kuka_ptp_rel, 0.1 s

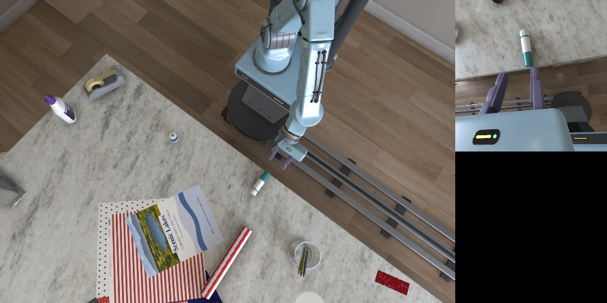R joints -47 17 -3 126 -93 31 -69, 465 264 110, 69 1 -73, 2 -100 1, 40. Torso joints 508. Camera 764 291 1108, -22 -15 -96, -62 79 1

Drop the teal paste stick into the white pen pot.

PTP_REL {A1 0.62, A2 3.09, A3 -0.29, A4 -0.31, A5 -6.18, A6 -0.56, A7 6.61}
